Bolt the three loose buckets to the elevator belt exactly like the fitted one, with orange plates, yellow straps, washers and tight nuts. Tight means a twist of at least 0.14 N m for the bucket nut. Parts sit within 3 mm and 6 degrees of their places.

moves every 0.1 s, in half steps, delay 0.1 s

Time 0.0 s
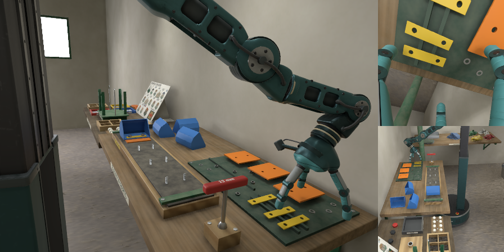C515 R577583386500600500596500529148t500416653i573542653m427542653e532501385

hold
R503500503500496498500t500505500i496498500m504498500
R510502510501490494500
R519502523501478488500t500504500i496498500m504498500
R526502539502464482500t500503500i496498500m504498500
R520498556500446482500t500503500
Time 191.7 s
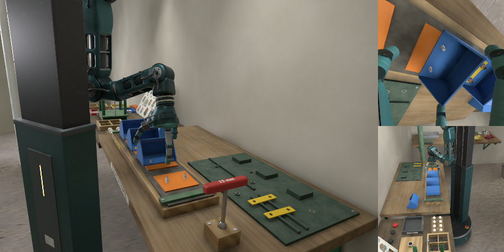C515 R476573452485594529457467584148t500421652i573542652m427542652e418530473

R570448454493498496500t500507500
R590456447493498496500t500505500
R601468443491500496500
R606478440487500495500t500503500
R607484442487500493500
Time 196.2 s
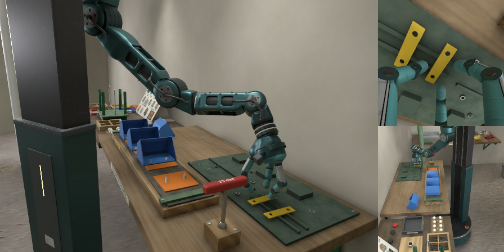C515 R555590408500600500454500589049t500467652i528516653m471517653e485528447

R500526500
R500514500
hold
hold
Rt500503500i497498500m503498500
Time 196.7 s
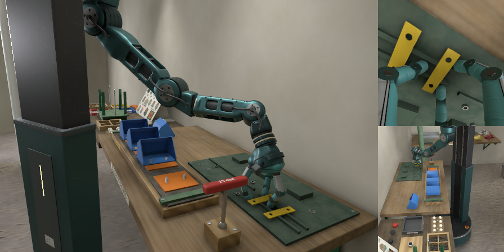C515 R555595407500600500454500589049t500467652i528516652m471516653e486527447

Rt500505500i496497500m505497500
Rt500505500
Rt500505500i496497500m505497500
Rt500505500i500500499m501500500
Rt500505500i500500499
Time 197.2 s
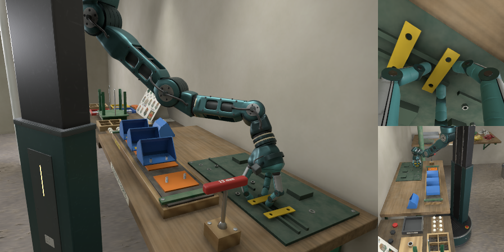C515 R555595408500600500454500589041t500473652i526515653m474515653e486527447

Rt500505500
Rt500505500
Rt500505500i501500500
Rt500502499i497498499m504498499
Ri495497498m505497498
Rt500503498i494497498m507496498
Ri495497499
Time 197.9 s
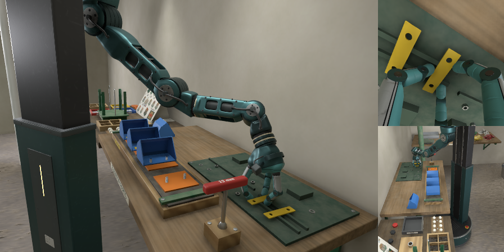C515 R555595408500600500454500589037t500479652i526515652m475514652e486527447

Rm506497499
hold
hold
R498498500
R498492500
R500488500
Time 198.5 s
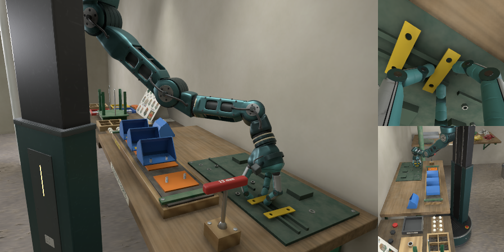C515 R555595408500600500454500589036t500479652i526515652m475515653e486527447

R500488500
R500492500
hold
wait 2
R500494500i498499500m503499499e502492498
R500480500e502478498
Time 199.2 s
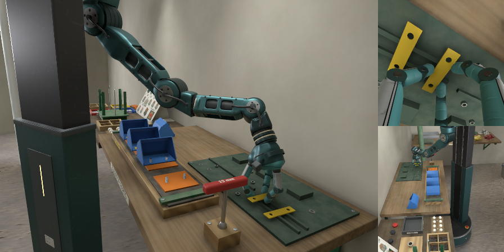C515 R555593407500600500454500589034t500478652i524514652m477513652e485528447

R500464500e502464500
R498454500e500458500
R498446500e500456500
R500446500e500456500
R500452500e502456500
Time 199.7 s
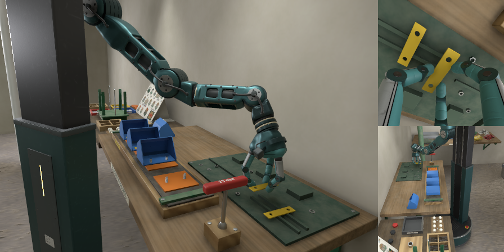C515 R555583407500600500454500589034t500478652i524514652m477513652e485519447

R500462502e502456500
R500474502i498498499m502498499e502456498
R500488500i498498499m502498499e502476498
Ri499497499m502497499
Ri499497499m502497499
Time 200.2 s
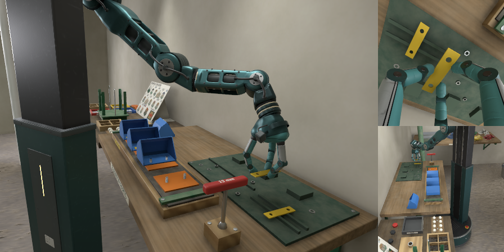C515 R555574407500600500454500589034t500478652i524514652m477513652e486508447

Ri499497499m502497499
Ri499497499m502497499
R498498502i499497499m501497499
R488500506502500500500i499497499m501497499
R475500513503500503500i499497499m501497499
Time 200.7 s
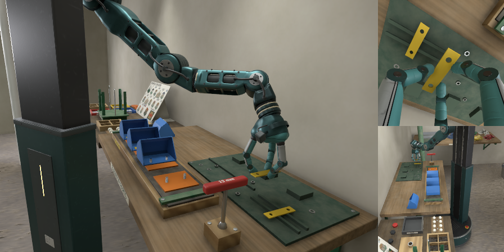C515 R555574408500600500454500589034t500478652i524514652m477513652e485509447

R450502523505500503500i500497500m501497499
R425504534507500504500i500497500m501497499
R401504545511500507500i499497500m501497499
R388504552513500507500i499497499m501497499
R383506555513500507500i499497499m501497499
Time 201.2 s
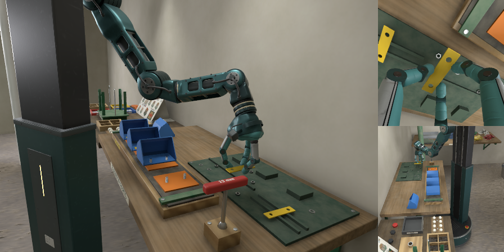C515 R536575417497600507454492589034t500478652i524514652m477513652e471523452

R381506555513500507500i499497499m501497499
R381506555514500509500i499497499m501497499
R380508557514500509500i499497500m501497500
R383508555514500509500i499497500m501497500
R385506554515502507500i499497500m501497500
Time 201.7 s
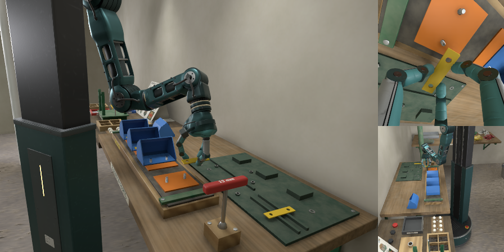C515 R500577434490598520455478587034t500478652i524514652m477513652e441537463

R399506547513500507500i499497499m501497499
R420506537509500506500i499497499m501497499
R445504526507500506500i499497499m501497499
R468502515i499497499m501497499
R486500507i499497499m501497499
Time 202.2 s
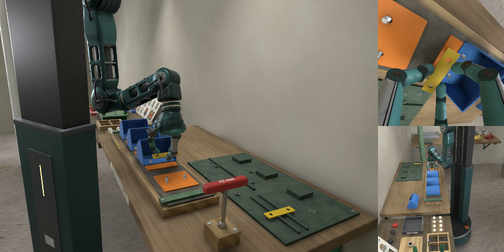C515 R482578443487595527456470585034t500478652i524514652m477513652e426539469

R496500501502500502500i499497499m501497499
Ri499497499m501497499
Ri500497499m501497499
R500500502i500497500m501497500
R496504509i499497500m501497500
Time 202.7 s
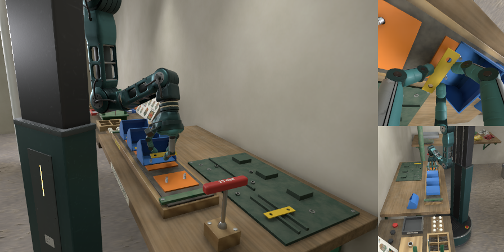C515 R480578443486595528457469585034t500478652i524514652m477513652e425539470

R489510520i499497500m501497500
R484518535500498500500i499497499m501497499
R480524545i499497499m501497499
R481522539i499497499m501497499
R486516526500500500500i499497499m501497499
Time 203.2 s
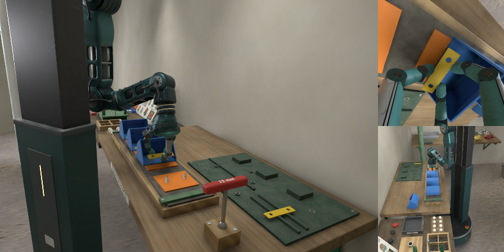C515 R476583452485595527456469584034t500478652i524514652m477513652e417539473

R493514513i499497499m501497499
R496512507i500497499m501497499
Ri500497499m501497499
Ri499497500m501497500
R500500500i499497500m501497500
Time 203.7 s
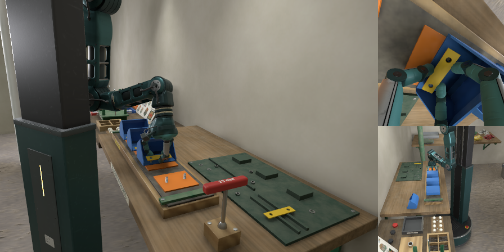C515 R475585454485595527456469584034t500478652i524514652m477513652e415539473

Ri499497500m501497500
Ri499497499m501497499
R500500500500502498500i499497499m501497499
R500502500501502496500i499497499m501497499
Ri500497500m501497499
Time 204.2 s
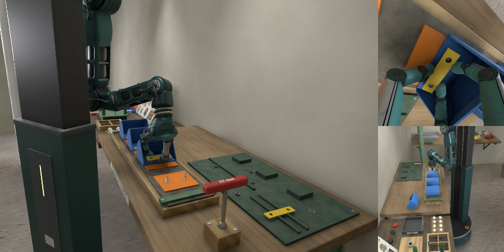C515 R475585454486595528457469585034t500478652i524514652m477513653e414539474

R498500502t500503499i500498499m501498499
Rt500501500i500499500m500499500
Rt500499500i501500500m499500500
Rt500499500i501501500m499501500
Rt500498500i502501500m498501500
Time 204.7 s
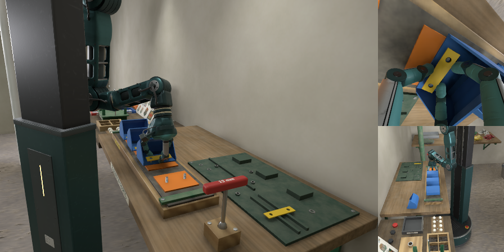C515 R475585454487595528456470585036t500477653i525514652m476514653e413539474

Rt500497500i503501500m497502500
Rt500491500i505503500m495503500
Rt500491500i504502500m497502500
Rt500494500i502501500
hold
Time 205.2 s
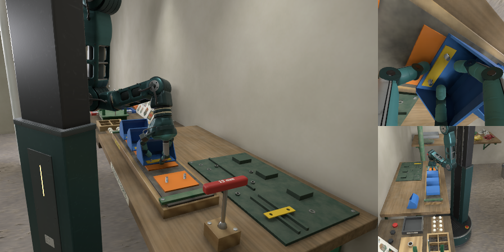C515 R475585454487595528456469585048t500469652i529517652m472516653e414539474

R500498500
R500492498t500498500i500500501
R503482495t500499500
R507474487i499499500
R511466478t500501500
R519456463
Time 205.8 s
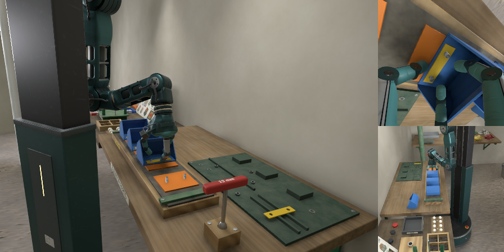C515 R476582453487595528456470585049t500467652i529517653m472516653e415539473

R525448452
R528448449
R523456454500500500500
R516470467
R510480482
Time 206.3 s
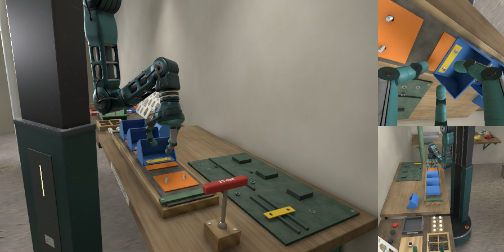C515 R482569441487595528456470585048t500468652i528516652m472516653e429539468

R504490493
hold
hold
hold
Rt500496501i503501501m497502501
Rt500483504i514508504m486508504
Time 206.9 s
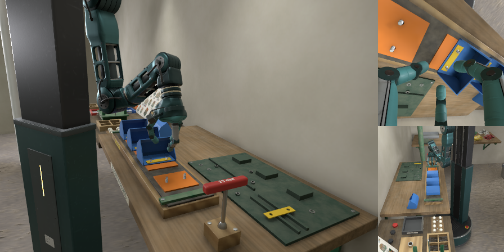C515 R483566439487595528456470585048t500468652i528516652m472516653e432539466

Rt500468504i530517503m470517503
R500500500t500457500i536521500m463521500
Rt500466496i531518496m469518496
Rt500480496
hold
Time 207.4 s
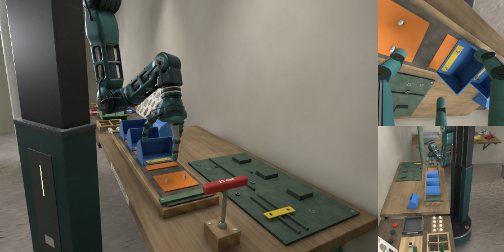C515 R483566439487595528456470585135t500423655i565538655m435538655e432539466

Rt500497499
hold
Rt500501500i499500500
Rt500511500i495497500m505497500
Rt500513500i490494500m510494500
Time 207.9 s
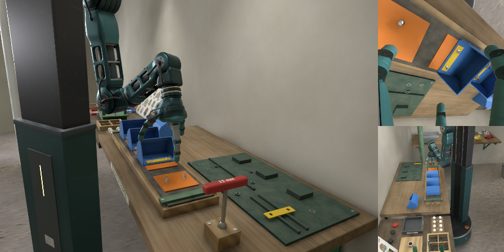C515 R483566439487595528456470585148t500415652i573542652m427542653e432539466

Rt500511500i490494500m510494500
Rt500507500i491495500m509495500
Rt500505500i490494500m509495500
Rt500504500i490494500m509495500
Rt500505500i490494500m509495500
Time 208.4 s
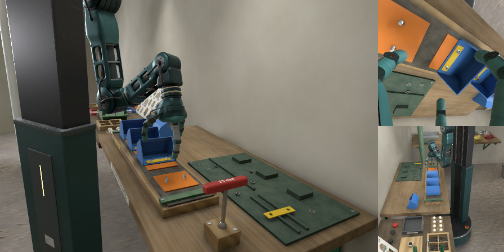C515 R483566439487595528456470585118t500432653i558534653m441534653e432539466

Rt500507500i490494500m509495500
Rt500508500i490494500m509495500
Rt500508500i490494500m510495500
Rt500508499i490494495m510494498
Rt500508499i490494490m510494493
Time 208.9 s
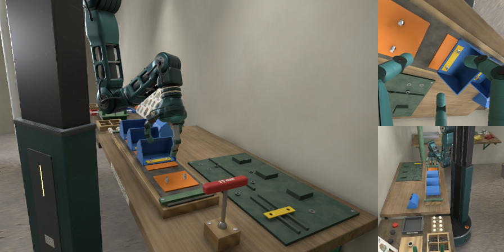C515 R483566439487595528456470585086t500443653i541524653m457525653e432539466

Rt500508500i490494486m510494489
Rt500510498i490494489m511494486
Rt500512492i490494493m510494490
Rt500512489i491495497m510495495
Rt500512487m509495498
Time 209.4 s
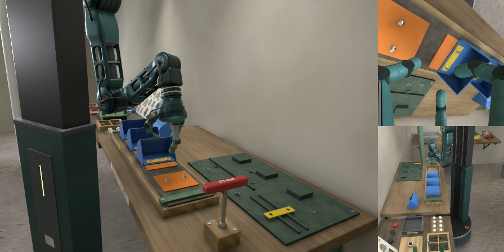C515 R483566439487595528456470585053t500457649i526515638m473516638e432539466

Rt500511492i495497500m505497500
Rt500508495i496498500m505497500
Rt500506499i497498500
Rt500505500
Rt500505500
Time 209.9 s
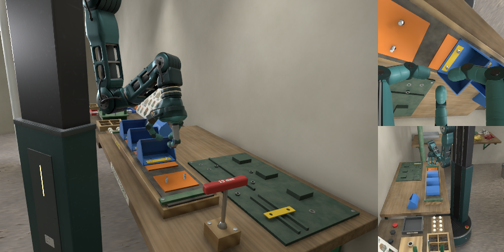C515 R483566439487595528456470585029t500473637i518510636m482510637e432539466

Rt500502499m501499499
Rt500505497i494497496m506496496
Rt500503500i499500500m501500500
Rt500503499i496498498m504498498
R505500505500496500500t500506498i493496496m507496496
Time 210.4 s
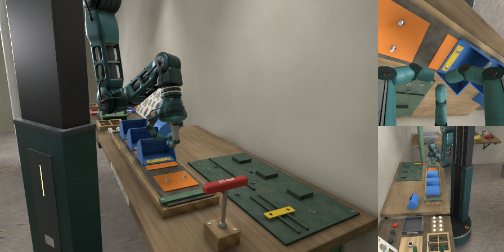C515 R483566439487595528456470585018t500480635i514508634m486508635e432539466

R509502512498492498500t500500501i502501501m498501501
R520502527495482495500m495503503
R531502542492470490500
R544504559491458488500i503502502
R557506575487448485500
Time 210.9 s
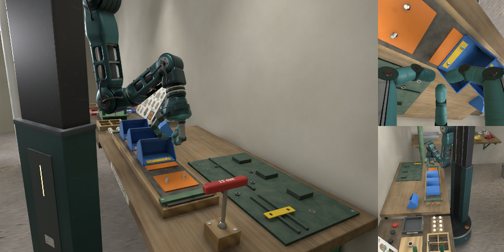C515 R487567444488597523444474579020t500481636i515509636m484509636e432539467

R563514582486442482500
R563526582488440483500
R558544577489444483500
R552564567489450483500
R538576550492464488500
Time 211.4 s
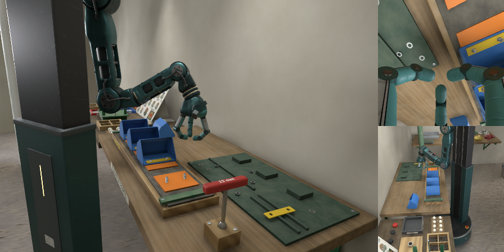C515 R504573464494600505409493541022t500481637i517510637m483510637e430539470

R522574530495478493500
R511560515499490496500
R503540505501496496500
R500522500
hold
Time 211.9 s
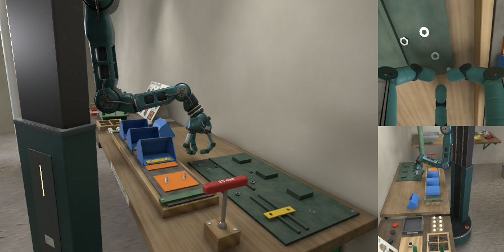C515 R510590472500600500403500523022t500481637i517510637m483510637e427539471

hold
R502500498
R510500492
R518502484
R521506480
